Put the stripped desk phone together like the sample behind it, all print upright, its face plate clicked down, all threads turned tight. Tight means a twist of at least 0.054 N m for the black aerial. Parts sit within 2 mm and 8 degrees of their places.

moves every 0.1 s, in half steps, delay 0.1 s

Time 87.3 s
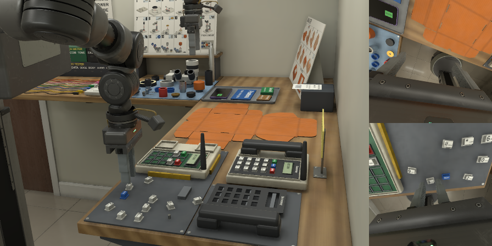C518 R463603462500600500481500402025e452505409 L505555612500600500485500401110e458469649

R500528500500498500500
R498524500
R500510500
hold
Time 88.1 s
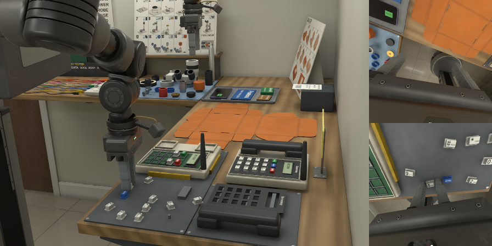C518 R462607462500600500482500402024e453509410 L505555612500600500485500401110e458469649

hold
R500498500
R500494500
R500486502
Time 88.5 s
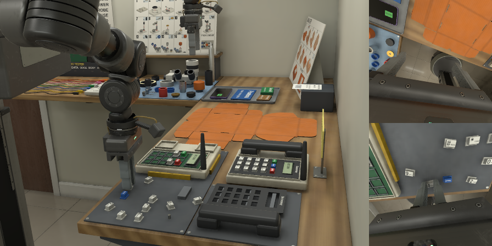C518 R462607462500600500482500402016e453509410 L505555612500600500485500401110e458469649

R503468507500502500500
R510450517500504500500
R527450541500506500500e521456542
R543460570500508500500
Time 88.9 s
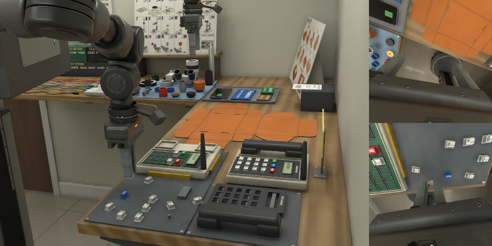C518 R464599464500600500480500402016e453504411 L505555611500600500485500401110e458469649

R554478586500508500500
R559492592500506500500
R559502590500506500500
R556504587500508500500
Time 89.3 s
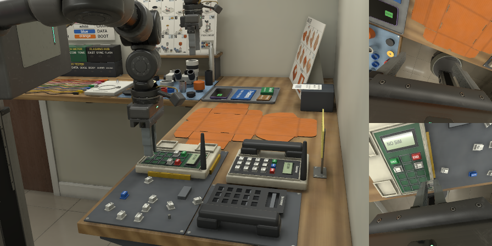C518 R476595483500600500475500403016e462499427 L505555612500600500485500401110e458469649

R543512570500506498500
R530520550500504498500
R515522524
R505518505e504508511
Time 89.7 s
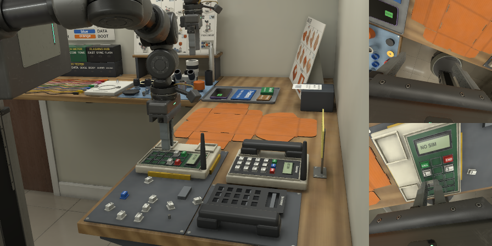C518 R484598496500600499471499404016e467503443 L505555612500600500485500401110e458469649

R500512498
hold
hold
hold
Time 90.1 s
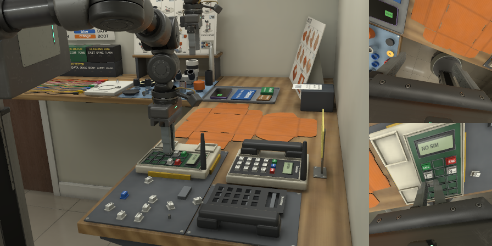C518 R484600496500600500471500404016e468504444 L505555612500600500485500401110e458469649

R500504500
R498508500500500500510
R498508500500500500505
hold
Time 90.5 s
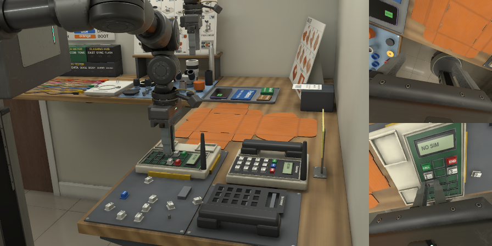C518 R484601496500600500471500404024e468505444 L505555612500600500485500401110e458469649

hold
hold
hold
R500496500
R500488500
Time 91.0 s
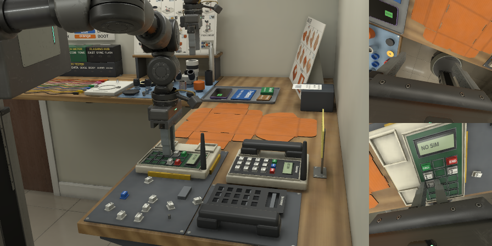C518 R484602496500600500471500404021e468505445 L505555612500600500485500401110e458469649

R499482494500500500504
R495478470
R489480442
R485488414
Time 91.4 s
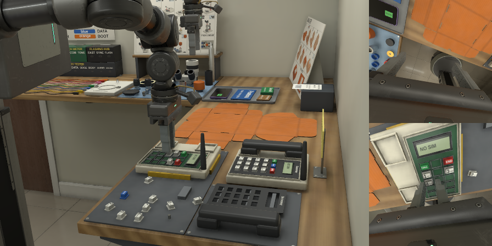C518 R484598494500600500471500404025e467503442 L505556612500600500485500401110e458469649

R481496397
R478498390e455488401
R478500390e450490406
R479500388e445494409
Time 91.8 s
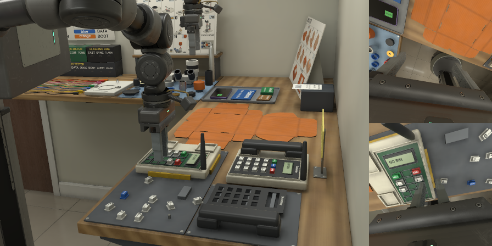C518 R480597473500600500471500404025e460500423 L505555611500600500485500401110e458469649

R478500390e440498412
R481500389e436498420
R481502389
R480506393
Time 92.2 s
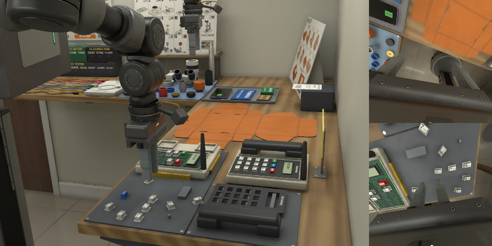C518 R476597450500600500471500404025e447500404 L505555612500600500485500401110e458469649

R479514403
R488526429
R494534462
R497524485
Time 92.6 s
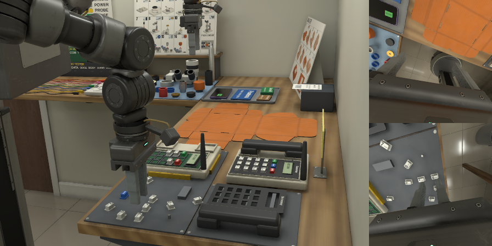C518 R472600429500600500471500404025e434502391 L505555611500600500485500401110e458469649

hold
hold
hold
R500514500
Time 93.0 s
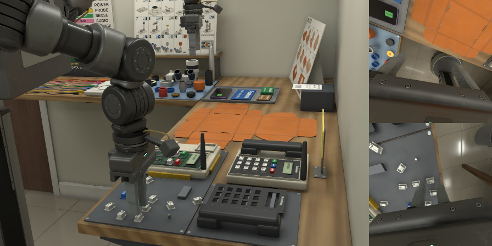C518 R472603428500600500471500404025e434504390 L505555612500600500485500401110e458469649

R500528500
R500524502
hold
R500502500
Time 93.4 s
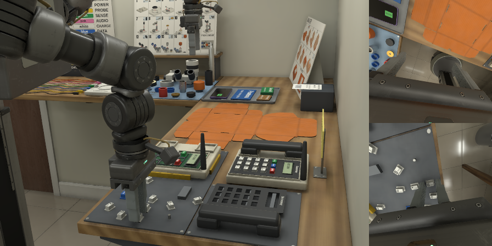C518 R472607428500600500471500404025e434507391 L505555611500600500485500401110e458469649

R500500500500500500488
hold
hold
hold
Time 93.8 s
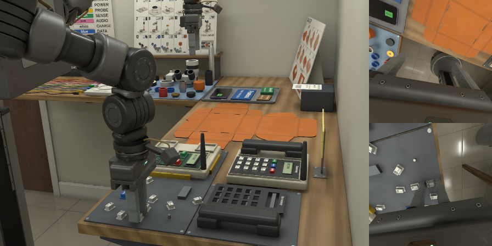C518 R472607428500600500471500404020e435507391 L505555612500600500485500401110e458469649

hold
R498494500
R500488500e497486497
R501470504e501476504
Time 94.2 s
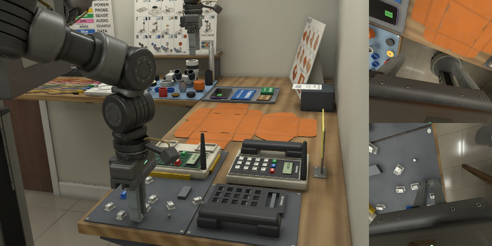C518 R472606428500600500471500404016e434507391 L505555612500600500485500401110e458469649

R503454515
R507450543
R510456570
R513474587
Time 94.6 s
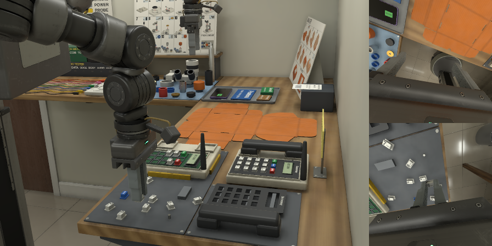C518 R473597434500600500471500404016e436501393 L505555611500600500485500401110e458469649

R515492594
R514500598e561496565
R516500598e561494576
R515500596
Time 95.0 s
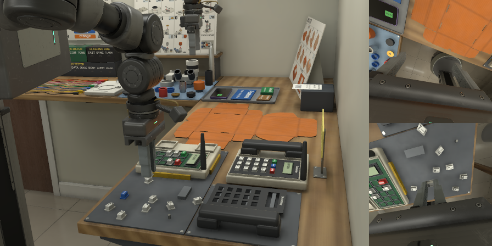C518 R476595454500600500471500404016e448499405 L505555612500600500485500401110e458469649

R515500596
R514502598
R514506591
R510512570
